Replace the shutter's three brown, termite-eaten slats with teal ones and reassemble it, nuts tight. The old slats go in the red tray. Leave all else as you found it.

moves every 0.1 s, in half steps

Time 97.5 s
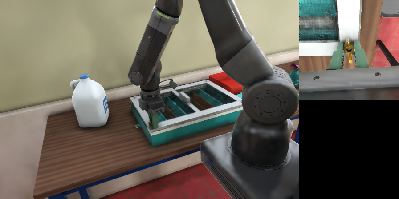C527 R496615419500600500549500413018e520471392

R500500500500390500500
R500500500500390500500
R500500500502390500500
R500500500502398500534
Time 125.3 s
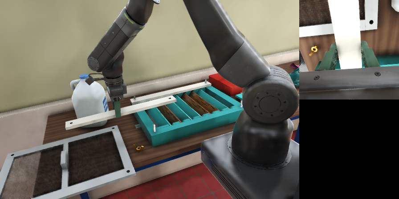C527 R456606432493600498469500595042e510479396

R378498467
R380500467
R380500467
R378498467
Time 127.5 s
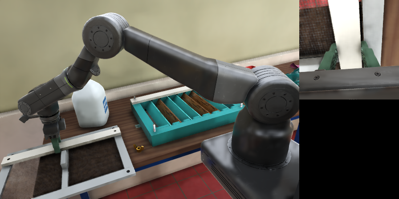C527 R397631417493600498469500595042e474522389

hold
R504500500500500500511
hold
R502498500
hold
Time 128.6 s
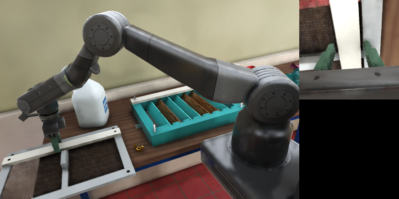C527 R397627417493600498469500595053e474521389

R506420500
R512410503
R537426509
R567458517500500498500
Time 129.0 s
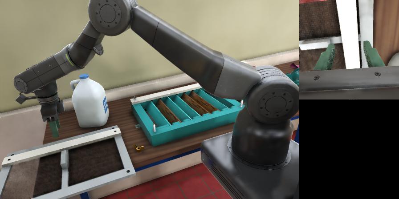C527 R403611418493600498469500595053e480508388

R594482525
R612494530500500498500
R620498533500498498500
R620500533
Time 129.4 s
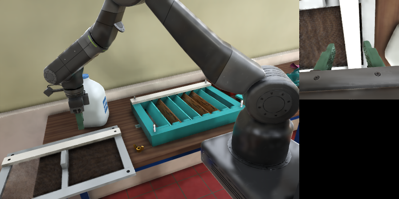C527 R427610425494600498469500595053e492494392

R620502531500500498500
R620500531
R620500533502500496500
R620500533
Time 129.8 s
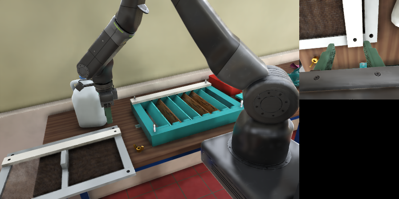C527 R453610432495600499469500595053e504483396

R618500536
R615500542500500498506
R606502556
R599502571
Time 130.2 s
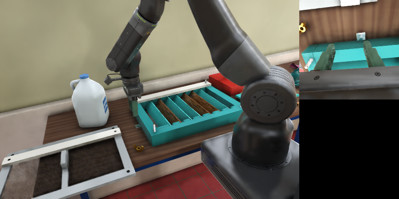C527 R478610443496600499469500595054e516477402

R588500585500498498500
R579500594
R571502599502500496500
R569502601
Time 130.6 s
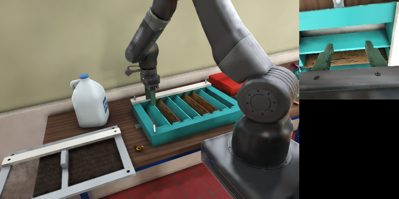C527 R495610463497600499468500595059e524477414

R569500601
R571500601
R571502601502500498500
R569502599
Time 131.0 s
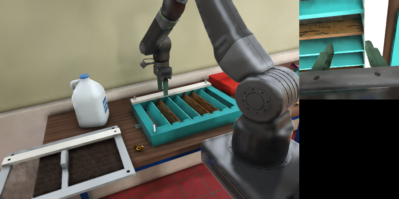C527 R510610486498600499468500595059e531481427

R566504593500500496500
R558508584
R540528559
R522548530
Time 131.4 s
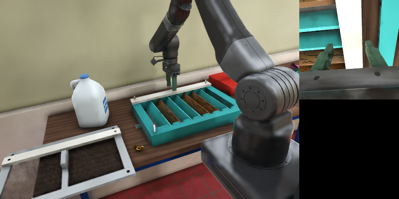C527 R521614502499600499468501595059e536487439

R507548511
R502536502502498500460
R500520498502498500460
R500506498502500500460
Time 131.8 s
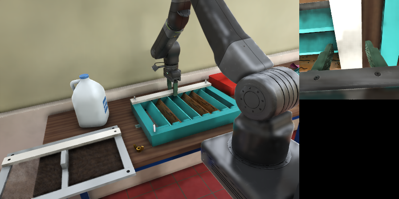C527 R522621502500600500467500594059e534492443

hold
R500500498500500500460
R500502498500500500490
R500502498500500500490
R500500498500500500490
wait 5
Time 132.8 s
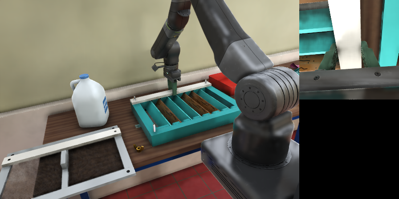C527 R522621503500600500467500594042e534492443

R500476498
R500452498
R500442498
R502448498
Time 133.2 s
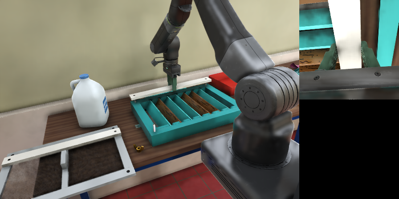C527 R521613502500600500467500594042e536488439

R502466498
hold
hold
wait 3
R498500498
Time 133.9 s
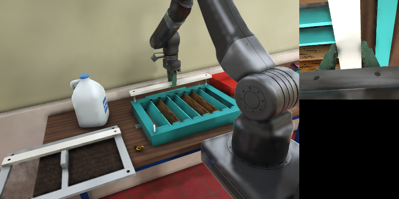C527 R522609502500600500467500594042e537486438

hold
hold
hold
R500500474
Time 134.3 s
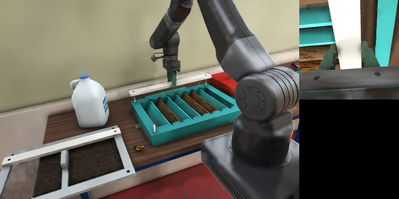C527 R521609502500600500467500595042e537486437

R496500444
R494498409
R492498385
R489498373
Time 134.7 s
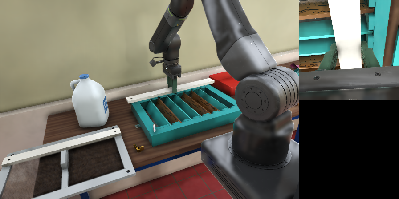C527 R520609481500600501467499595042e536479428

R483500374498500500500
R462500383
R439500393
R412500415
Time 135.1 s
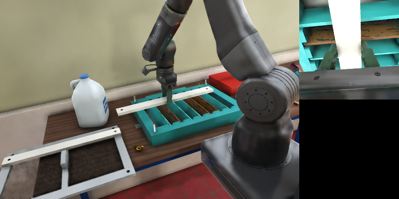C527 R509609456500600500468500595042e532472413

R392500436
R381500449
R379498457
R376498461
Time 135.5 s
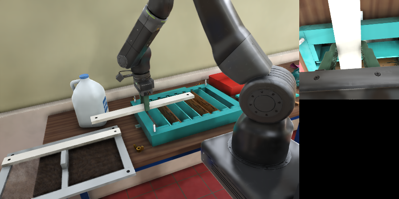C527 R484609445500600500468500595042e521475405

R377500459
R377500459
R377500459
R377500459
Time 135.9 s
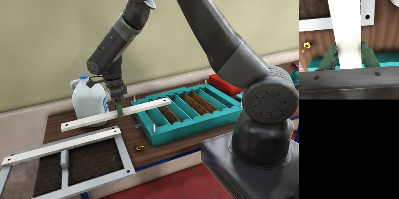C527 R457609436500600500468500595042e508481399

R379500459
R378498461
R379498459
R379500459
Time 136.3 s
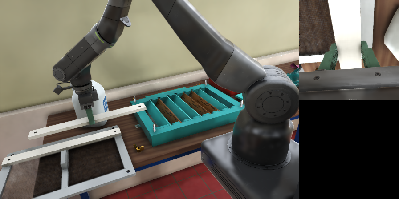C527 R430609427500600500467500595042e495490393

R381500459
R388502462
R400508465
R433536477
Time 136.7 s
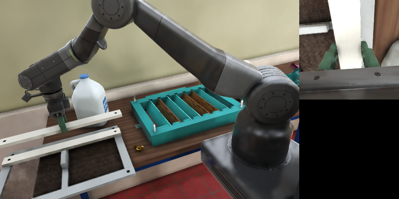C527 R407610419500600500467500595042e483505389

R465564487
R488574497
R498568500
R504550500
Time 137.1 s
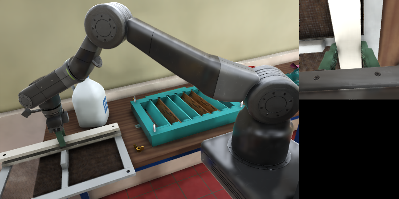C527 R404626418500600500467500595042e476516389

R504532500
R502512500
R502504500
hold
hold
R502504500500500500511
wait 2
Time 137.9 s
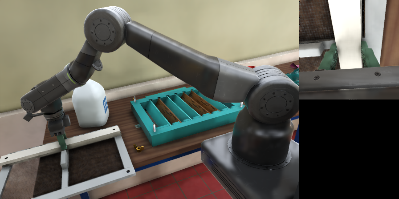C527 R404628418500600500467500595042e475518389

hold
hold
R502498500
hold
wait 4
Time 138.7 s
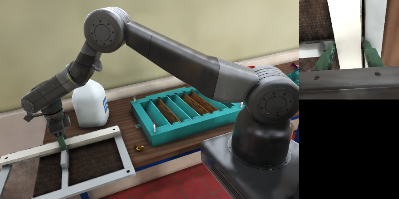C527 R404629418500600500467500595053e475518389

R504498500
hold
hold
hold
R502484500
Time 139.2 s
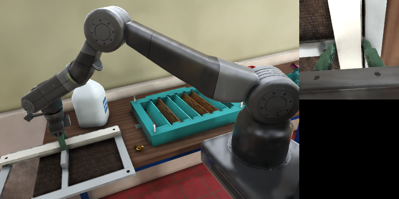C527 R404628418500600500467500595053e475518389

R502464498496502500500
R502434498492512497500
R504412500490524497500
R520416503490528497500
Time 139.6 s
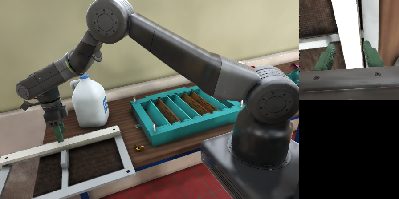C527 R405615418501600495476505597053e479511390

R539438511490530497500
R569468521488530499500
R596490529486532499500
R610498534486534499500
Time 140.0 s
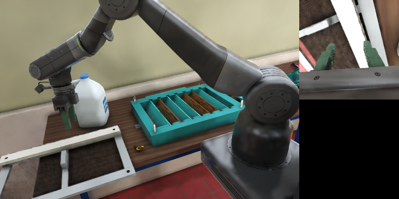C527 R419607422500599486500514599053e488499394

R614498536488534501500
R614498536488534501500
R614500536486534501500
R612500536488534503500
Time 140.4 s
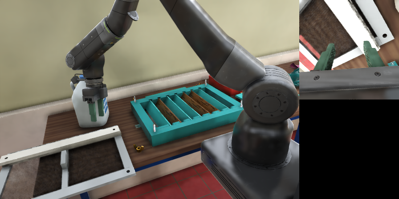C527 R443607430493597477525524594053e502487402

R612498538488534503500
R612498538488534505500
R610500538488534505500
R610500536490534505500
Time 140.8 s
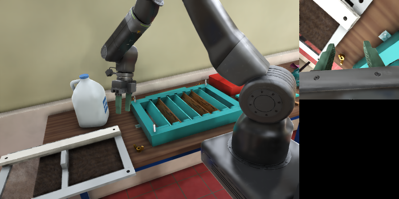C527 R467607438482594471547534581053e516479410

R610500538489534507500
R610498538489534507500
R609498540489534507500
R610500538491534509500
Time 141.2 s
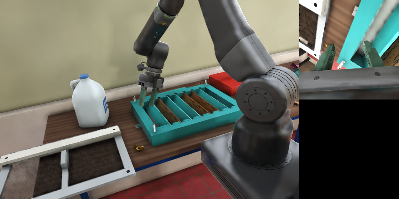C527 R491606447469590470564543563053e532475418

R610502536491536509500
R609514520491538509500
R604528499491538511471
R584540476493536512500
